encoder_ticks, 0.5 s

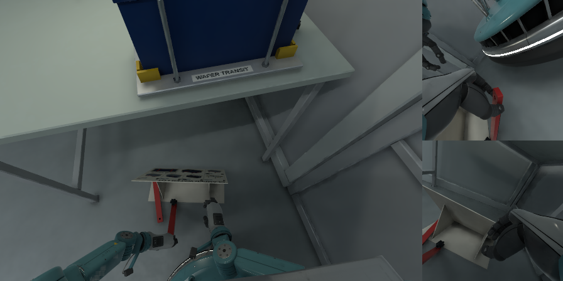R joints 16 9 -65 75 116 52 -60, 368 -2 300, 21 27 -94, 96 -23 15, 26, tips 16 26 124, 21 67 125, 4 67 125. L joints 31 18 -60 33 -54 32 32, 292 167 166, 6 -5 -100, 2 100 -4, 12, tips 17 -27 124, 16 -64 125, 7 -45 62. Torso joints 24. Base. Head -8 62. Camera 281 -9 1046, 47 -6 -88, -14 -99 0
2235,2149,1312,2896,3367,2635,1360,26,16,26,124,21,67,125,4,67,125,2398,2250,1362,2422,1434,2416,2407,12,17,-27,124,16,-64,125,7,-45,62,24,0,0,2048,1958,2753

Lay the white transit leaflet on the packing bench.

2235,2149,1313,2896,3367,2635,1360,26,16,25,124,21,68,125,4,67,125,2413,2236,1367,2391,1437,2429,2398,0,17,-43,120,18,-48,120,7,-45,62,24,0,0,2048,1960,2753
